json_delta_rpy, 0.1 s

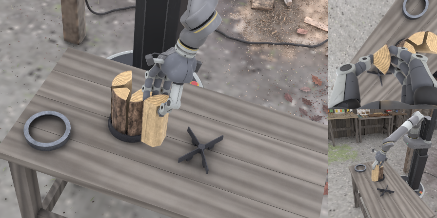R 604 455 254, 35 -13 -93, -60 -79 -11, 41, tips 0 -33 175, 30 25 178, 0 32 178, -30 27 178. Camera 1458 969 1369, -57 -33 -75, -58 81 8

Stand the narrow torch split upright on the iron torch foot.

{"arm": {"position": {"x": -24.0, "y": 2.1, "z": -2.4}, "rotation": {"roll": -0.1, "pitch": 0.0, "yaw": -5.9}, "grip": 0.17}}
